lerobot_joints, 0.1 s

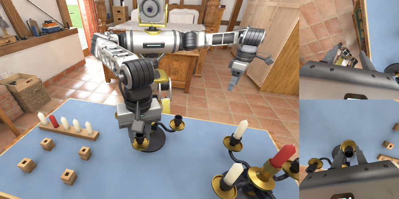R joints 102 4 -109 31 112 -91 17, 609 -112 147, 0 0 -100, 16 -99 0, 36. L joints 117 75 -103 114 -78 99 -100, 371 340 166, 0 0 -100, 66 -75 0, 67. Torso joints 350. Base. Camera 889 -120 488, -80 10 -59, 12 99 1
{"right_j1.pos": 102.4, "right_j2.pos": 3.5, "right_j3.pos": -109.0, "right_j4.pos": 31.5, "right_j5.pos": 111.7, "right_j6.pos": -91.3, "right_j7.pos": 16.9, "right_grip.pos": 33, "left_j1.pos": 116.9, "left_j2.pos": 74.7, "left_j3.pos": -102.8, "left_j4.pos": 113.7, "left_j5.pos": -78.2, "left_j6.pos": 99.4, "left_j7.pos": -99.8, "left_grip.pos": 61, "t1.pos": 350.3, "forward.pos": 0.0, "left.pos": 0.0, "turn_left.pos": 0.0}

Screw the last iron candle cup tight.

{"right_j1.pos": 102.6, "right_j2.pos": 2.8, "right_j3.pos": -110.4, "right_j4.pos": 30.6, "right_j5.pos": 112.9, "right_j6.pos": -91.5, "right_j7.pos": -12.6, "right_grip.pos": 33, "left_j1.pos": 117.0, "left_j2.pos": 74.7, "left_j3.pos": -102.8, "left_j4.pos": 113.7, "left_j5.pos": -78.2, "left_j6.pos": 99.4, "left_j7.pos": -99.8, "left_grip.pos": 61, "t1.pos": 350.1, "forward.pos": 0.0, "left.pos": 0.0, "turn_left.pos": 0.0}
